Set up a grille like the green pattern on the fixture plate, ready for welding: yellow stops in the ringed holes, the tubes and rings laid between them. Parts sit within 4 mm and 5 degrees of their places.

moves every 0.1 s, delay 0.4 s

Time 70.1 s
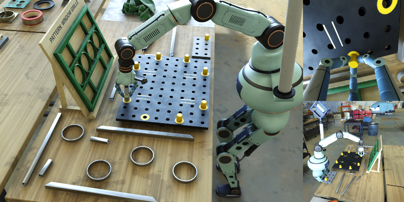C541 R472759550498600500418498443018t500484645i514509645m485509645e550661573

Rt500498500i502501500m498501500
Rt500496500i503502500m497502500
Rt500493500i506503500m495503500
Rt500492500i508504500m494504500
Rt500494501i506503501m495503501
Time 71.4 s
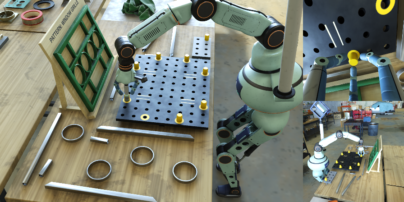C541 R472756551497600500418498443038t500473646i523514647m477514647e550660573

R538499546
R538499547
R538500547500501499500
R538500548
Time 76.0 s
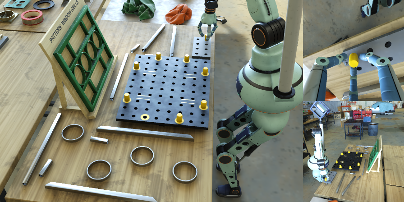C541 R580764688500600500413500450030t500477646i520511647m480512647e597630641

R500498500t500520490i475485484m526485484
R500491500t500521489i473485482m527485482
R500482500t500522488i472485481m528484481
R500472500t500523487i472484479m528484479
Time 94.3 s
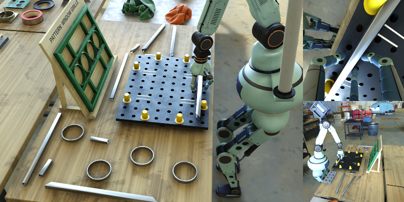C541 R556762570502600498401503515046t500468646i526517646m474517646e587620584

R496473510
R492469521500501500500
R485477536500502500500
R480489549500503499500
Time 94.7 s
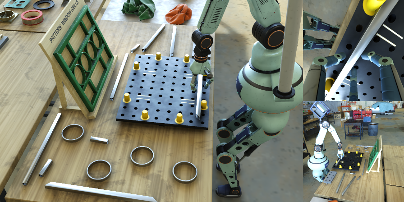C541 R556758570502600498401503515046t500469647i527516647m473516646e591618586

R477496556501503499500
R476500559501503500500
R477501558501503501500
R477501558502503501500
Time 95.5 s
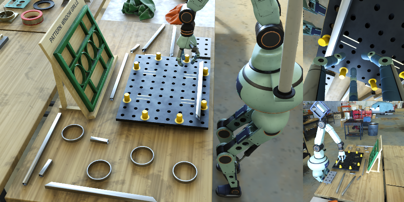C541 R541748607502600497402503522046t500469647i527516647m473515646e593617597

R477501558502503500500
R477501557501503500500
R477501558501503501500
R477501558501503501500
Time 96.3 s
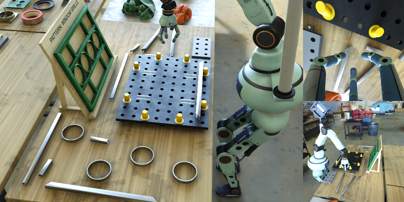C541 R519749660501600498405502532046t500469647i527516647m473515646e576634623

R479507553501503501500
R481515546501503501500
R487524531
R493530517
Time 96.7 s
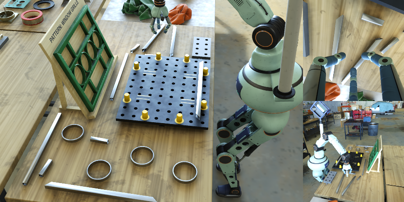C541 R509749686501600499407502537046t500469647i527516647m473515646e569649636

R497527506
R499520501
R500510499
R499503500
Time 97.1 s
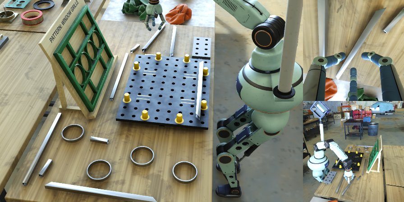C541 R504757700501600499408501539046t500469647i527516647m473515646e565664645

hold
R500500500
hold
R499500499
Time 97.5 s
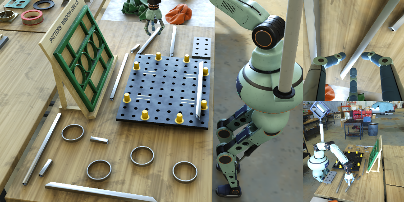C541 R503764701500600499408501539046t500469647i527516647m473515646e563670647

R496499494
R492499487
R487498479
R483498475501501500500
R485498478
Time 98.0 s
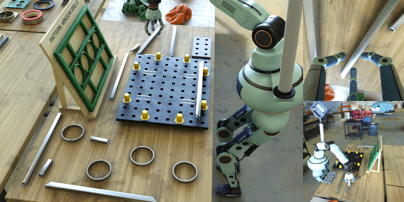C541 R502764700500600500408500539046t500469647i527516647m473515646e563670646

R490499485500500501500
R495500493
R499500498
hold
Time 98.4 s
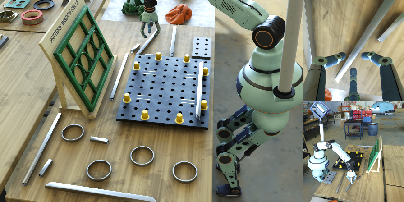C541 R497763691500600501408500540046t500469647i527516647m473515646e561668642

hold
R500505500
R500511500
R500515500
R500515500
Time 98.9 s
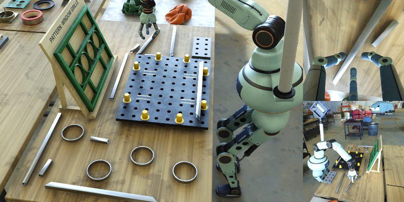C541 R495763688499600500408499540046t500469647i527516647m473515646e560667640

R500513500
R500511500
R500506500
hold
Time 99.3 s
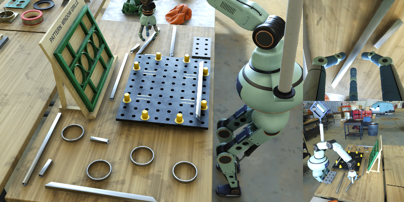C541 R495767688499600500408499540046t500469647i527516647m473515646e559669641

hold
hold
Rt500513500i490494500m510495500
hold
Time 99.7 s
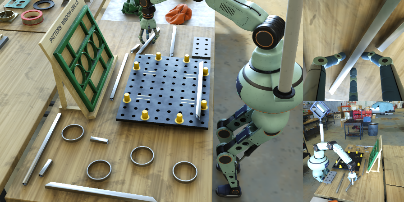C541 R495771688499600500408499540046t500469647i527516647m473515646e558672641

Rt500513500i490494500m510494500
Rt500501499i495497500m504497500
Ri501500500m504497500
Rm505496499
Rt500508497i492494496m507495496
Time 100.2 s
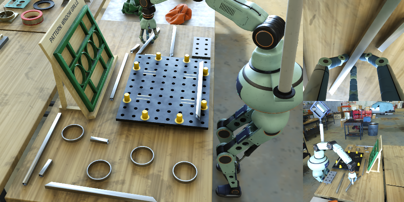C541 R495771688499600500408499540029t500479647i520512647m480512647e559672641

Rt500522490i475485485m521486486
Rt500533481i464478471m532479472
Rt500536477i467477470m532478470
Rt500537476i478478478m523478477
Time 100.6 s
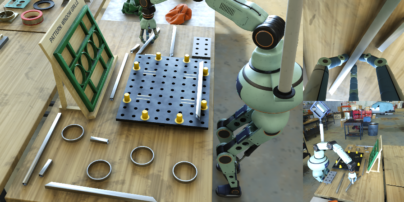C541 R495771688499600500408499540025t500478647i518511647m485510647e559672641

Rt500534478i475479474m526479474
R500495500i475479475m525479475
R500488500t500533479
R500478500i476479476m525479476
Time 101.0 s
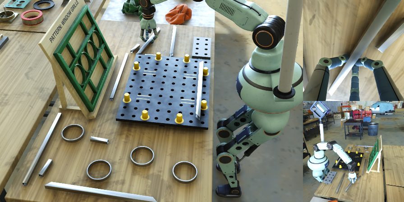C541 R495772688499600500408499540012t500480646i505509642m494509642e558672641

R500467500
R501461498500501499500t500532480
R503459494500504499500
R506465486500509500500m524480476
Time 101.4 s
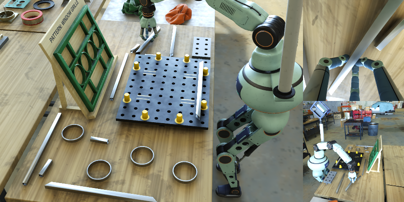C541 R495767688499600500408499540012t500480646i504510642m494510642e559669641

R511477475500515500500
R515488467500519500500i477479477
R518495464499521500500m524480477
R518499464499522500500
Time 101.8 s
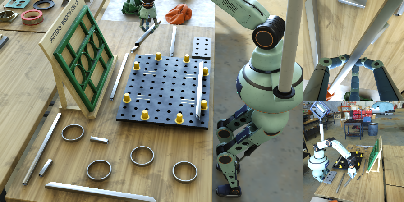C541 R496751686500600501411499546012t500480646i504510642m494510642e563658637

R518500463500522499500
R518499463500522499500
R517498463499522500500
R517498464499522500500
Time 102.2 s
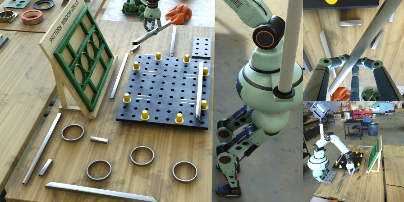C541 R503748673499600500426499567012t500480646i504510642m494510642e566647630

R517499464500522499500
R518499463500522499500
R518499463500522500500
R518499464499522500500
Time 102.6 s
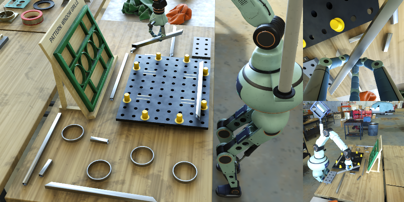C541 R511748655499600500456499590012t500480646i504510642m494510642e573635620

R517499466499521499500
R514500470500518499500
R512502474500515500500
R509505481499511500500
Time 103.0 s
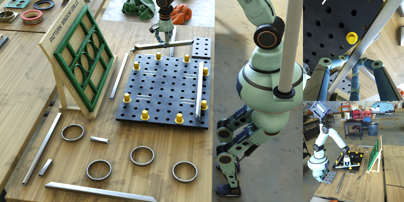C541 R519748638500600500488500599012t500480646i504510642m494510642e578628611

R505508490499506500500
R502508496500503500500
hold
hold
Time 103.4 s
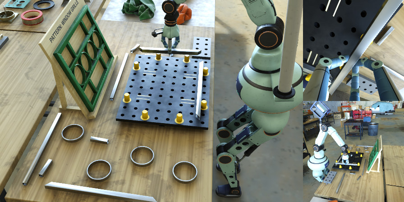C541 R524749628500600501510499600012t500480646i504510642m494510642e581625607

hold
R500500500499500500500
R499502500498499500500
R499504500
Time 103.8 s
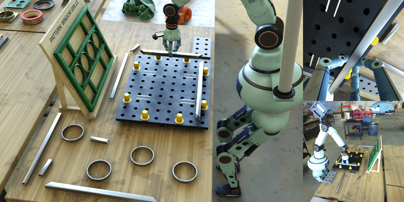C541 R525751626500600500514500599012t500480646i504510642m494510642e581625606

R500505500
R500505499499500500500
R500505499
R500505500
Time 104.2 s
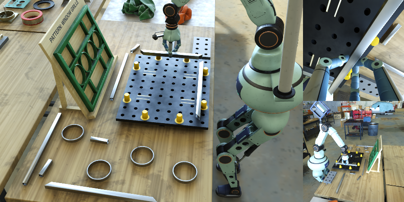C541 R525752626500600499513501599012t500480646i504510642m494510642e580625607

R500505500
R500504500
R500504500
R501505500
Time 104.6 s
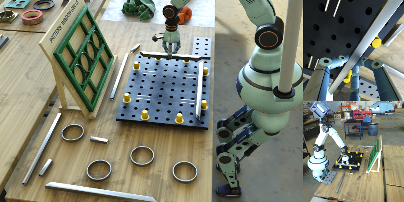C541 R525755626500600498513502599012t500480646i504510642m494510642e578627608

R501505500
R500505500
R500505500
R500505500
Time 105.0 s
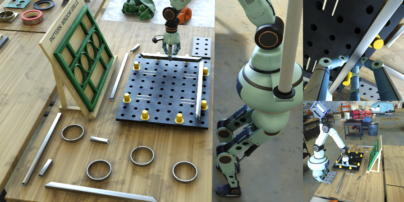C541 R525758626500600498513502599012t500480646i504510642m494510642e577628608

R500504500
R501503501
R503503501
R505502502
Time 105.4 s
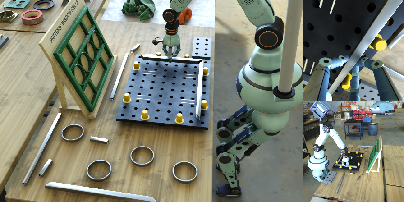C541 R525760626500600498513502599012t500480646i504510642m494510642e576629609

R505500502
R504499502
hold
hold
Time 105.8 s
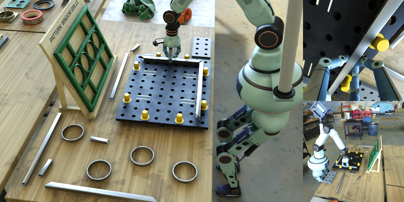C541 R526762626500600498513502599012t500480646i504510642m494510642e575630609

hold
hold
R500500500t500525487i481485484m519485484
Rt500509496i493494495m507494495
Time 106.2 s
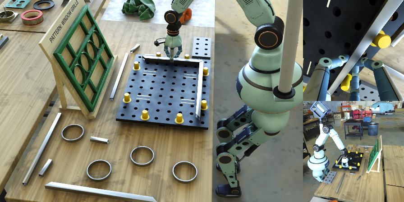C541 R527762627500600498513502599012t500480646i504510642m494510642e575629610

Rt500499500i501500500m499500500
Rt500497500i503501500m497501500
Rt500495500i504502500m496502500
Rt500489499i516505502m486505502
Rt500489500i520507504m482505504
Rt500495500i516504504m485504503
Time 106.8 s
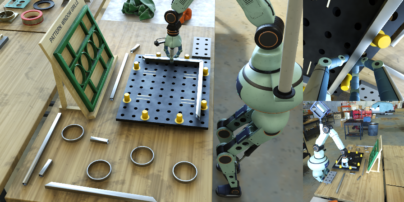C541 R527762627500600498513502599015t500478647i506511642m493511643e575629610

Ri509501502
Rt500502500m497500501
R500499500
R500492500
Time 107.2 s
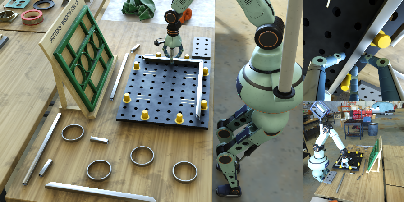C541 R527762627500600498513502599043t500467646i523516645m477515646e575629610

R500483501m499500500
R500473506500504500500
R501468512500508499500
R503477522501515499500
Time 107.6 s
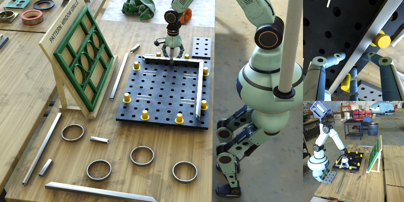C541 R527760627500600498513502599045t500469647i526515646m474515647e576629609

R503489532501522500500
R503497538500526500500
R504500541500528499500
R505500542501529499500
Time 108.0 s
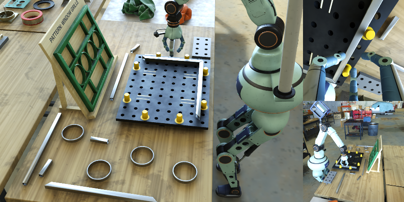C541 R527750631500600498522502598046t500469647i526515646m473516646e581625608

R504500542502530500500
R504500542501529500500
R504500541501528500500
R505500542501530499500
